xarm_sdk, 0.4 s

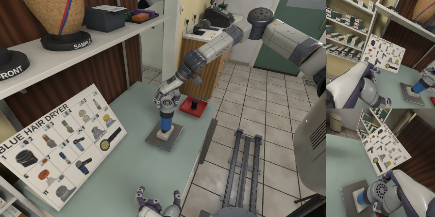R 599 -96 207, 0 -1 -100, 80 60 0, 57, tips 15 11 124, 24 84 125, 5 84 125, -10 43 56, -22 42 51. L 449 278 233, 30 -81 -50, -94 -35 0, 52, tips 15 -1 124, 15 -92 125, 6 -43 75, -10 -40 66, -22 -39 59. Base. Camera 364 458 688, 32 -70 -64, -90 -44 3
right.set_servo_cartesian([598.8, -96.2, 206.8, -179.9, 0.3, 127.2])
right.set_gripper_position(509)
right.move_thumb(15.1, 11.5, 124.5)
right.move_index(24.1, 84.0, 125.4)
right.move_middle(5.3, 83.8, 125.2)
right.move_ring(-9.8, 43.0, 56.2)
right.move_little(-21.9, 41.6, 51.1)
left.set_servo_cartesian([449.0, 277.8, 232.7, 179.9, -60.2, -69.7])
left.set_gripper_position(457)
left.move_thumb(14.8, -1.3, 124.0)
left.move_index(15.3, -92.4, 125.1)
left.move_middle(6.5, -43.4, 74.7)
left.move_ring(-9.8, -40.2, 65.8)
left.move_little(-21.5, -38.8, 59.5)
base.move(0.0, 0.0, 0.0)

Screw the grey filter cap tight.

right.set_servo_cartesian([600.0, -95.5, 206.7, -179.9, 0.3, 84.6])
right.set_gripper_position(388)
right.move_thumb(16.1, 22.3, 123.9)
right.move_index(23.0, 78.7, 125.4)
right.move_middle(6.3, 78.0, 124.3)
right.move_ring(-9.9, 44.0, 55.3)
right.move_little(-21.1, 40.9, 51.1)
left.set_servo_cartesian([449.1, 277.4, 232.7, 179.9, -60.2, -69.7])
left.set_gripper_position(462)
left.move_thumb(14.8, -1.2, 124.0)
left.move_middle(5.6, -43.4, 74.0)
left.move_ring(-9.8, -41.0, 65.0)
left.move_little(-21.3, -38.8, 59.5)
base.move(0.0, -0.2, 0.0)
